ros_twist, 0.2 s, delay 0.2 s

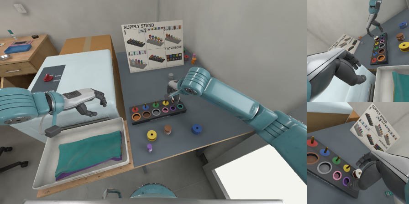R 519 -93 91, 1 0 -100, 98 20 1, 61, tips 15 9 124, 21 85 125, 4 85 125. L 418 218 147, 20 -14 -97, -80 55 -25, 32, tips 15 -23 124, 21 -70 125, 4 -70 125. Base. Head 0 50. Camera 145 0 518, 64 0 -77, 0 -100 0

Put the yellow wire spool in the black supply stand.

right_twist: {linear: {x: -0.145, y: 0.093, z: -0.003}, angular: {x: 0.00, y: -0.04, z: 0.39}}
right_gripper: {position: 0.062}
right_thumb: {thumb_x: 0.000, thumb_y: 0.000, thumb_z: 0.000}
right_index: {index_x: 0.000, index_y: 0.000, index_z: 0.000}
right_middle: {middle_x: 0.000, middle_y: 0.000, middle_z: 0.000}
left_twist: {linear: {x: 0.000, y: 0.000, z: 0.000}, angular: {x: 0.00, y: 0.00, z: 0.00}}
left_gripper: {position: 0.031}
left_thumb: {thumb_x: 0.000, thumb_y: 0.000, thumb_z: 0.000}
left_index: {index_x: 0.000, index_y: 0.000, index_z: 0.000}
left_middle: {middle_x: 0.000, middle_y: 0.000, middle_z: 0.000}
cmd_vel: {linear: {x: 0.000, y: 0.000}, angular: {z: 0.00}}
head: {pan: 0.00, tilt: 0.00}
